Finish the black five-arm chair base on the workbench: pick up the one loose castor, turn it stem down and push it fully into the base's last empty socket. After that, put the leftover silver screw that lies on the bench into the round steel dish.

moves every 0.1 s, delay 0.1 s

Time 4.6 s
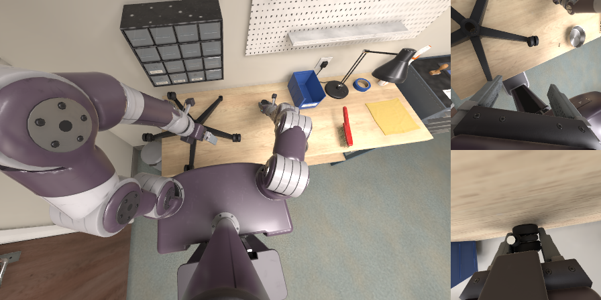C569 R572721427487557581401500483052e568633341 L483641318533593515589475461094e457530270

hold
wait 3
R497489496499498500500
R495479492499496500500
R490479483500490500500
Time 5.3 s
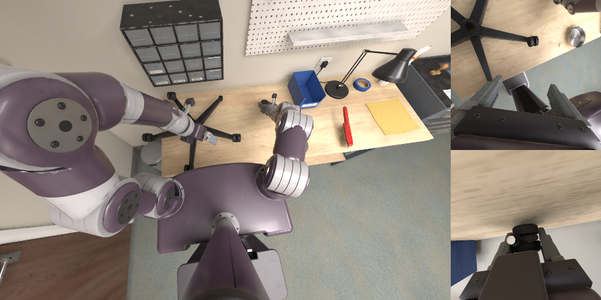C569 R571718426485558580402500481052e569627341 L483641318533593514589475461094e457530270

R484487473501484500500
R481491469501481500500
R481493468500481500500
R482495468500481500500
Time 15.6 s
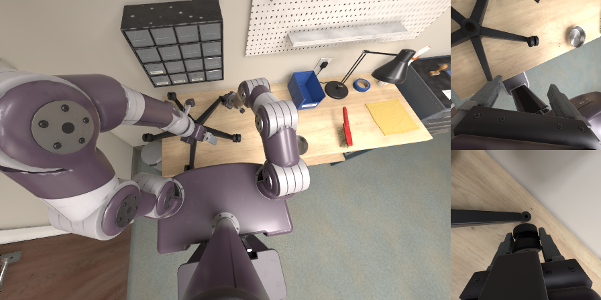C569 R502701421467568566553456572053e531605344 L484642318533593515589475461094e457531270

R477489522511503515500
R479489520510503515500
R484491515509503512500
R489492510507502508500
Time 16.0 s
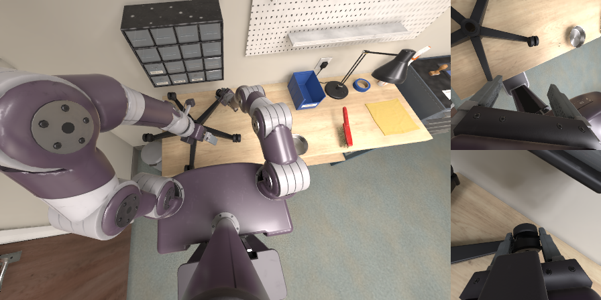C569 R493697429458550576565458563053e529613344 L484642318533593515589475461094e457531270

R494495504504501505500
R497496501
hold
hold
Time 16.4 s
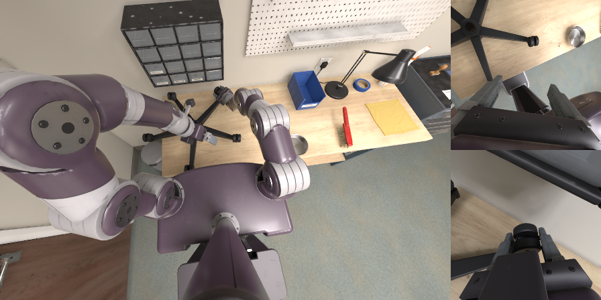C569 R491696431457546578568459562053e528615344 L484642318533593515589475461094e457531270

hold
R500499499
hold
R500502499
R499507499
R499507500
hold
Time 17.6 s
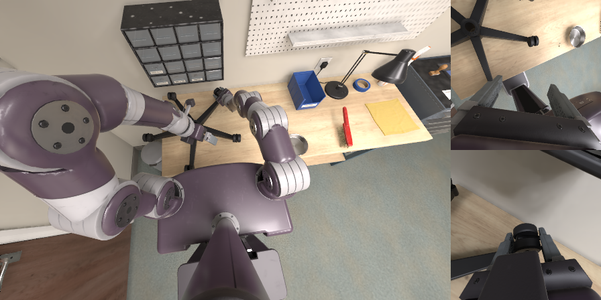C569 R491699431457546578567459562053e528618344 L484642318533593515589475461094e457531270

R500500499
hold
R500501499
R500503499
R501506498
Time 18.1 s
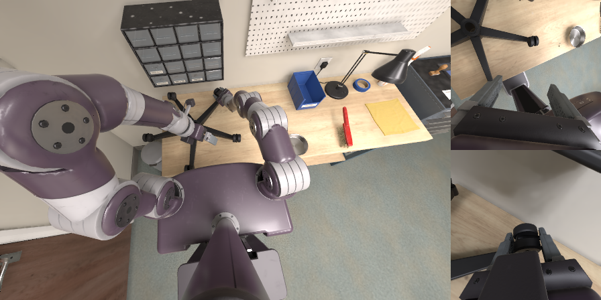C569 R491700431457546578567459562053e528620344 L484642318533593515589475461094e457531270

R501507498
R500505499
R500502499
R500500499
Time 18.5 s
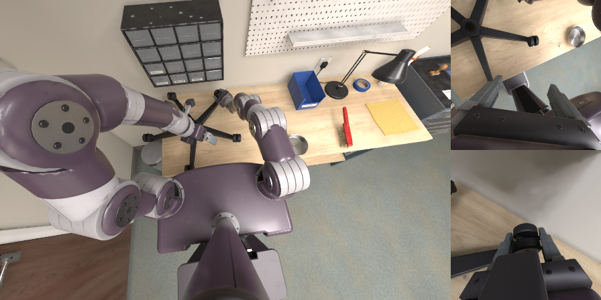C569 R491703431457546578567459562053e528623344 L484642318533593515589475461094e457531270

hold
hold
hold
R501504499
R501510500499500501500
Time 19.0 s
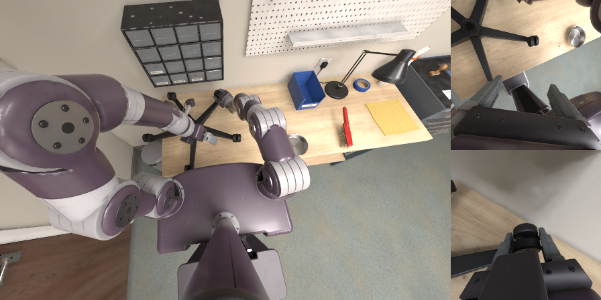C569 R491703431457546578567459562053e528624344 L484642318533593515589475461094e457531270

R502512501497500503500
R503512502496500504500
R503513502495500503500
R503511501496500503500
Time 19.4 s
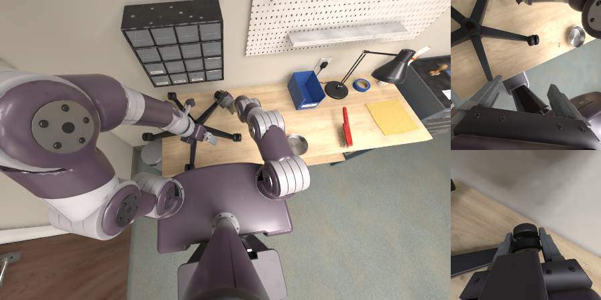C569 R491708432455548576569465563053e530630344 L484642318533593515589475461094e458531270

R502509500497500502500
R501508499
R500507498
R500510498
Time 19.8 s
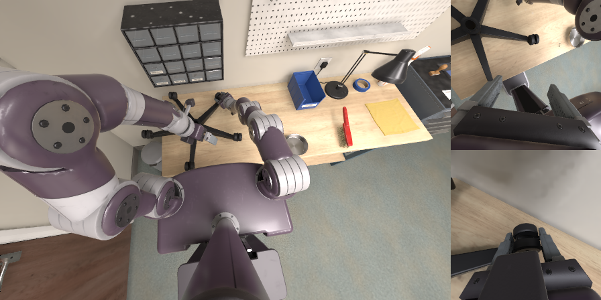C569 R492711433454549574569468564053e531633344 L484642318533593515589475461094e457531271

R500513497
R500516497
hold
R500516497
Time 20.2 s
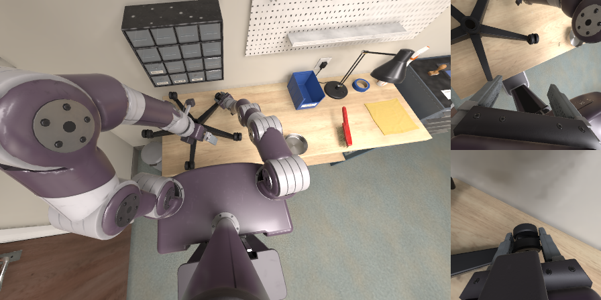C569 R491712435454548575569467564053e531636345 L483642319533593515589475461094e457531272

hold
R500516497497500501500
hold
hold
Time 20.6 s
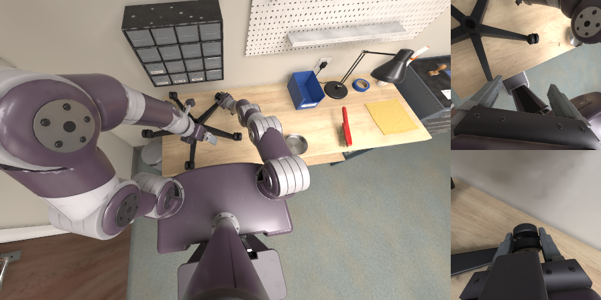C569 R491712435454548575569467564053e531636346 L483642319533593515589475461094e457531273

R500508498498500500500
R500501499500500500500
R499493498503500499500
R497486497506500497500
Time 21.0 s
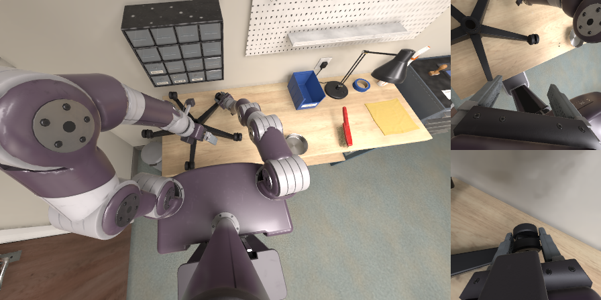C569 R492711433455548575569466564053e531632343 L484642318533593514589475461094e458531270

R497481495507500496500
R498482495506500496500
R498486497504500498500
R498490499
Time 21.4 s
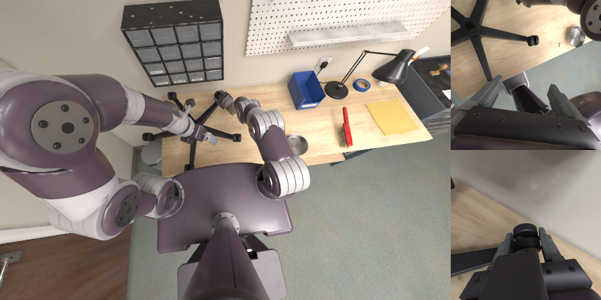C569 R491705432458544579567456560053e529626343 L484642318533593515589475461094e458531270

R499492500
hold
hold
hold
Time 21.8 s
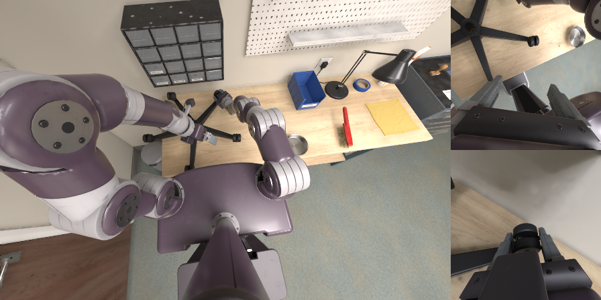C569 R491704431457543580566455560053e528625342 L484642318533593515589475461094e458531269

hold
hold
R501500500
R501503500499500502521
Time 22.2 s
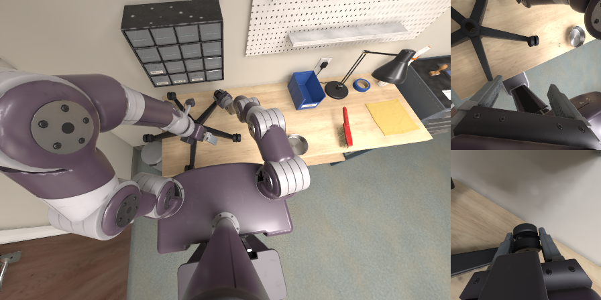C569 R491704431458543580566455560053e528625343 L484642318533593515589475461094e458531270

R501502499
R500500499
hold
R500498497
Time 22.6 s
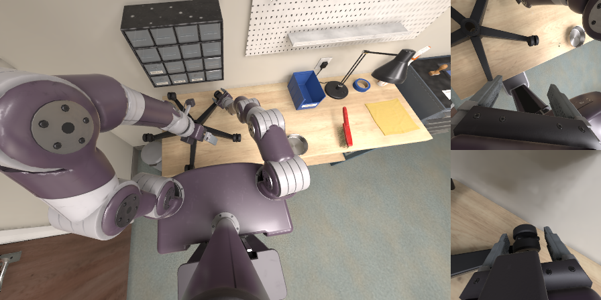C569 R490705431457543579567456560074e528627343 L484642318533593515589475461094e457531270

R505489489
R511479480
R521477471498502501500
R530482464497504502500
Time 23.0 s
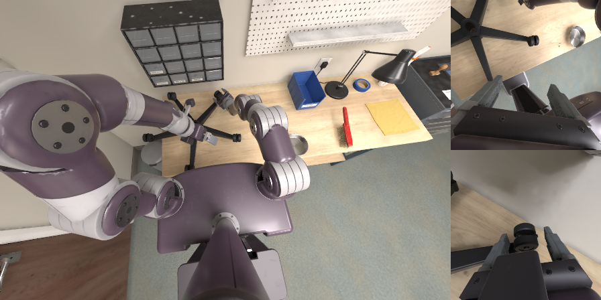C569 R494699425457543579568457560074e530614342 L484642318533593514589475461094e458531270

R538494462495506504500
R542505464494507505500
R545510464494508505500
R544511463494509505495
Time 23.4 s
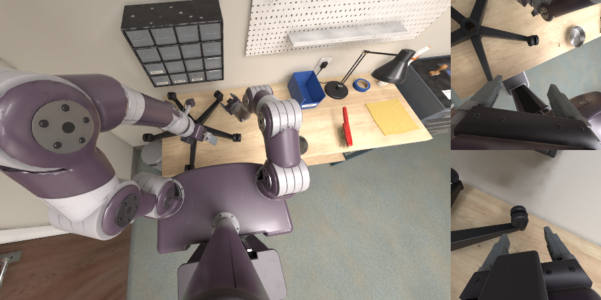C569 R510698411462547580575465556074e538605340 L484642318533593515589475461094e457531270

R544511461494510505500
R544510461494510505496
R543509460494510505500
R543509460495511505496
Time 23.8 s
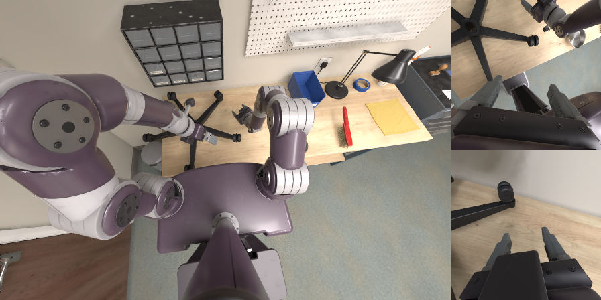C569 R527702397469551580584475549065e546604338 L484642318533593514589475461094e457531270

R543509459495512504500
R542509459495512504495
R541509458495512505500
R541509457495513505496
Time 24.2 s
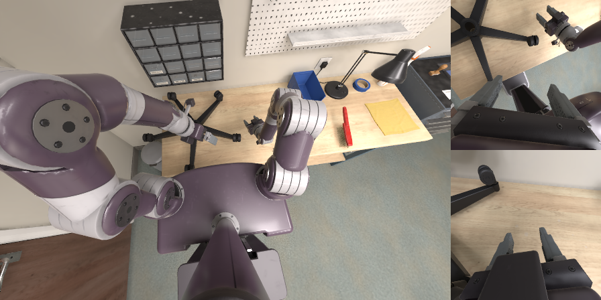C569 R547706378479556580593485534056e562605333 L484642318533593515589475461094e457531270

R540509456495514504500
R540509455495515504500
R539508454495516504500
R538508454495516504500
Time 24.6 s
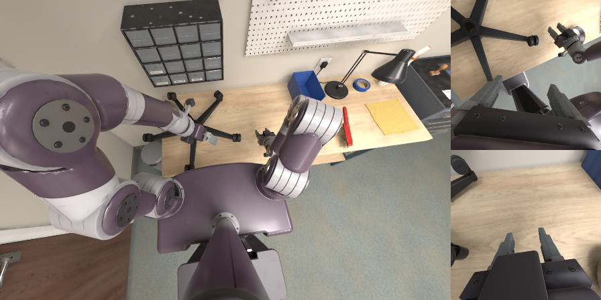C569 R564710360491561579599494515052e578607325 L483642318533593515589475461094e457531270

R534508457496516503500
R530507462496514502497
R522505470497511502497
R515503478498509501500
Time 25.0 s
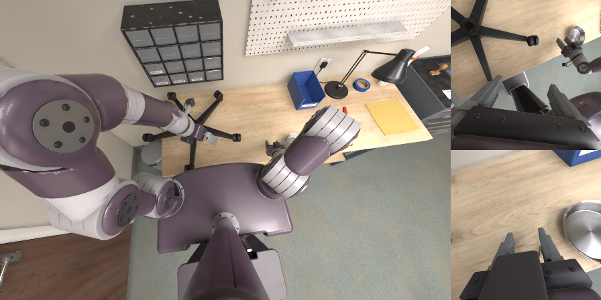C569 R578713344505565576600499495049e591609313 L483642318533593515589475461094e457531271

R509502487498506501500
R504501493
hold
R500500499
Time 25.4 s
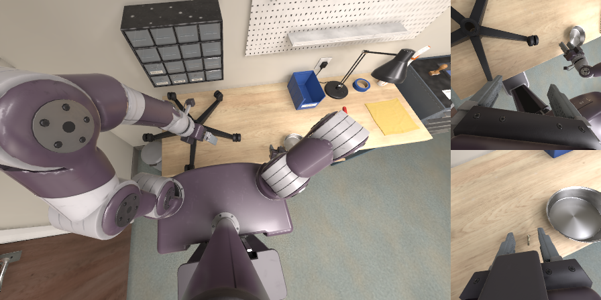C569 R582714339509567574599500488049e594610309 L483642318533593515589475461094e457531271

hold
hold
hold
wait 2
R498499500
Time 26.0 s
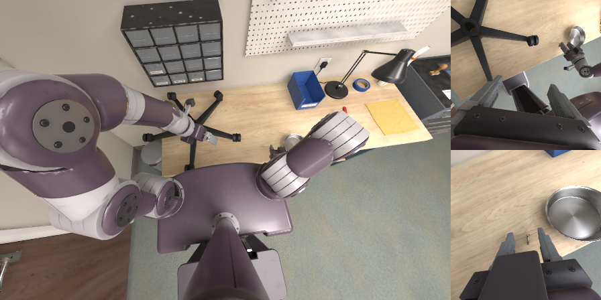C569 R582714339509567574599500488049e594610309 L483642318533593515589475461094e457531271

hold
hold
hold
R500509505500500500490
R500518511500500500487
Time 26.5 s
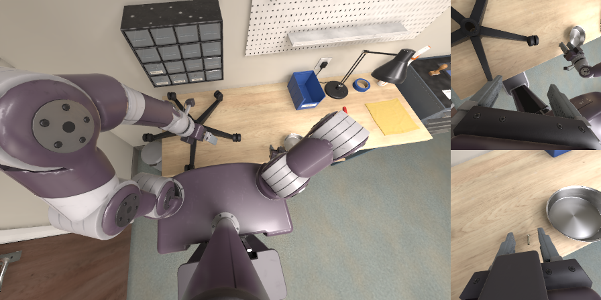C569 R582714340509567574599500488044e593611310 L483642318533593515589475461094e457531271

R500518511
R500514507
R500511502
R499509499
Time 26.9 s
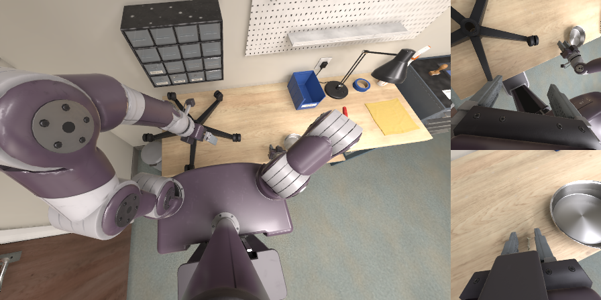C569 R582722344509567574599500488036e591617313 L483642318533593515589475461094e457531270

hold
R499501499
hold
hold
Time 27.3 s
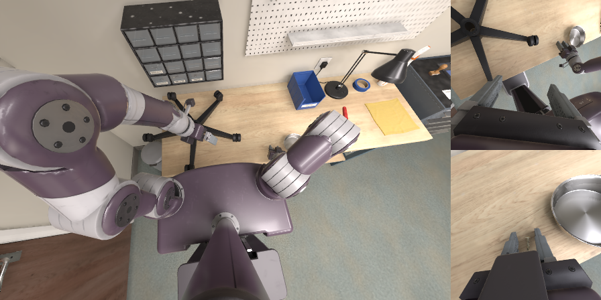C569 R582724344509567574599500488036e591619313 L483642318533593515589475461094e457531270

hold
R500500499
R501501498500500500464
hold
hold
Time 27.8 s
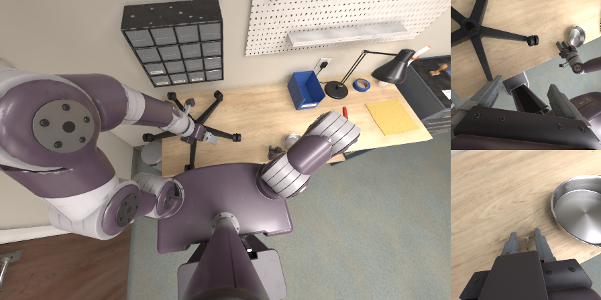C569 R582724343509567574599500488011e592619312 L484642318533593515589475461094e457531271

hold
hold
hold
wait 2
R499488500
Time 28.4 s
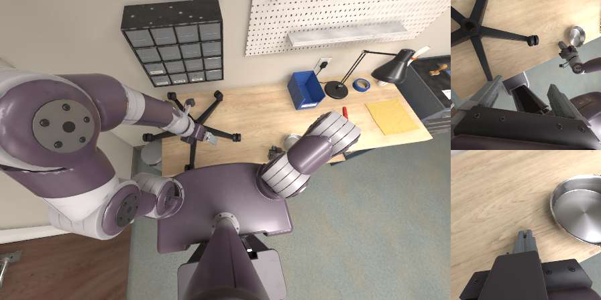C569 R582724343509567574599500488004e592619312 L483642318533593515589475461094e457531271

R501475501500501500500
R512465503501503499500
R525464505502506500500
R538472507502509500500
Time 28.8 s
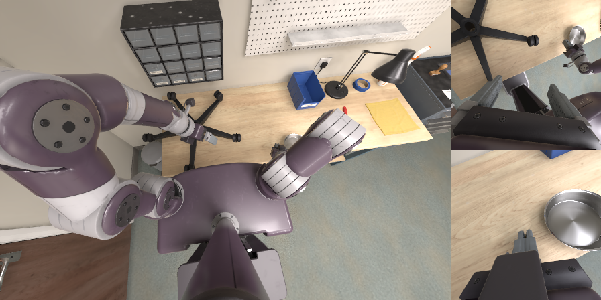C569 R588711344512566574599500483004e593606312 L483642318533593515589475461094e457531270

R546484508502510500500
R550493508500510500500
R549497508499510500500
R540498505498508500500
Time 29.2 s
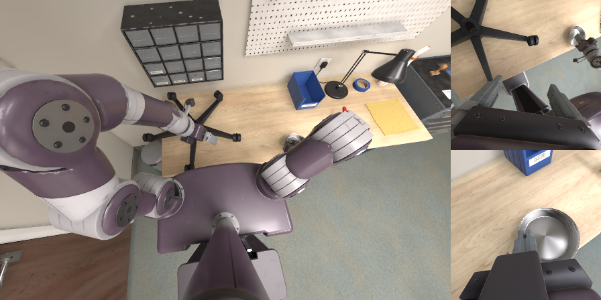C569 R608708348522566572595501470004e599601309 L483642318533593515589475461094e457531271

R529498503498506499500
R514498501499504499500
hold
R499499499500500500500
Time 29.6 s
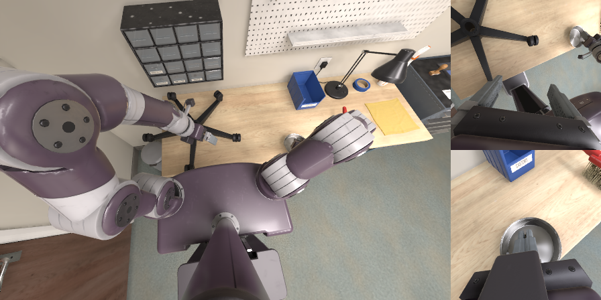C569 R616707349527567569593500464004e600600309 L483642318533593515589475461094e457531270

hold
hold
hold
R499511499
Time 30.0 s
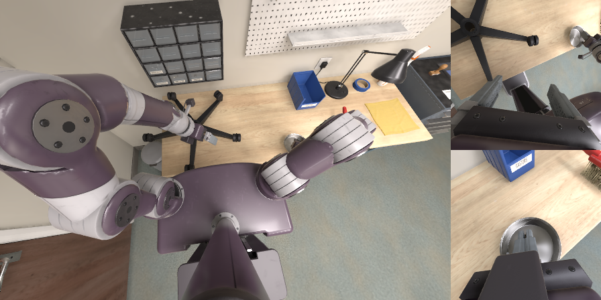C569 R616707349527567569593500464004e601600309 L483642318533593515589475461094e457531270

R500522499
R500524499
R500520499
R499516498
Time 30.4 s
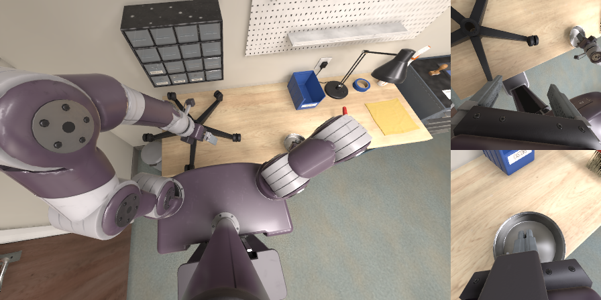C569 R616717349527567570593500464004e601609309 L483642318533593515589475461094e457531270

R499513498500500500518
R499507499
hold
hold
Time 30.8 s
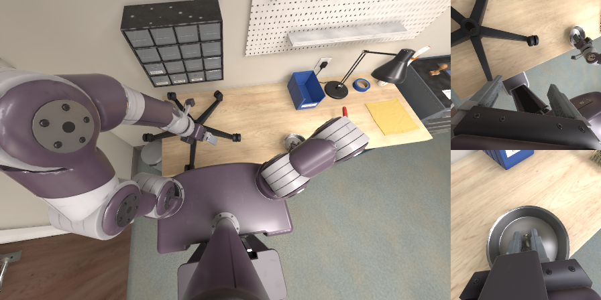C569 R616721349526567570593500464022e602613309 L483642318533593515589475461094e457531271

hold
hold
R499489500
R499476499500500500511
R497464495502500499500
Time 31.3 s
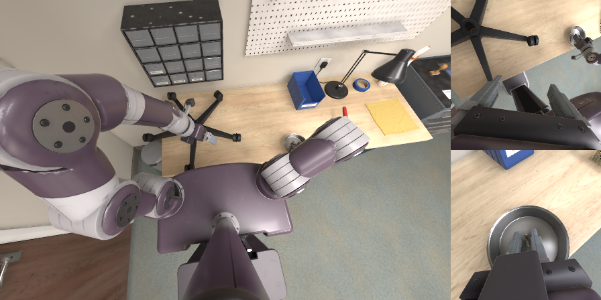C569 R616718349527567570593500464022e601608308 L483642318533593515589475461094e457531270

R495458489503500498519
R492457482505500498500
R491461479507500497508
R492470482507500498500
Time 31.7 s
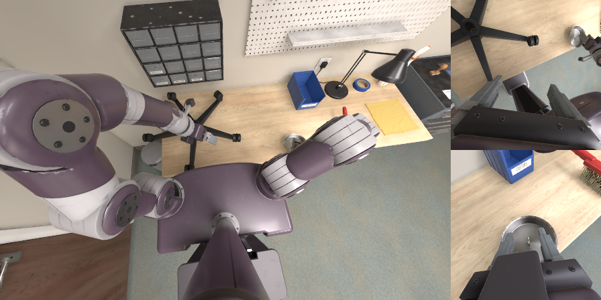C569 R615703345528563572593500464052e602598304 L483642318533593514589475461094e457531270

R494480487505500498500
R497489493
hold
R499498501
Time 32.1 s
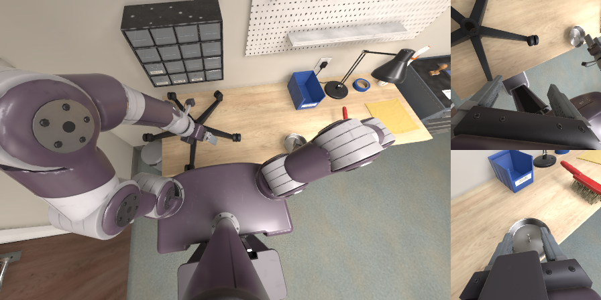C569 R612694339530557576593500464060e602592298 L483642318533593515589475461094e457531271

hold
hold
R499499499
hold
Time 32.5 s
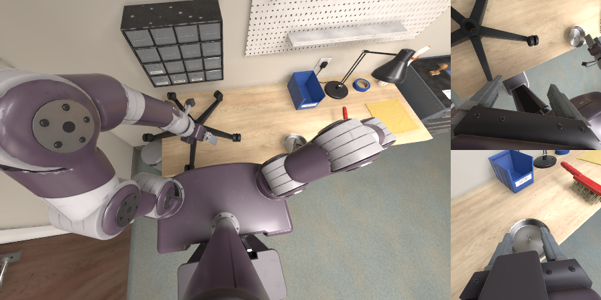C569 R612694339530557576593500464060e602592297 L483642318533593515589475461094e457531271

hold
hold
hold
hold
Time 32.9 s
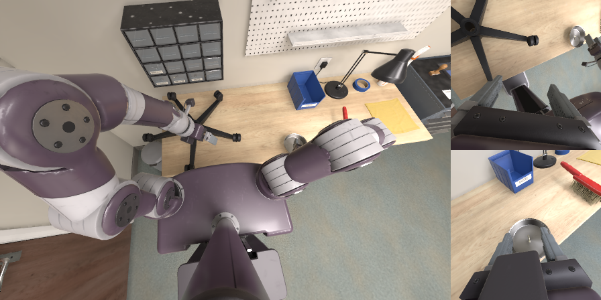C569 R612694339530557576593500464060e602592297 L483642318533593515589475461094e457531271

hold
hold
hold
hold
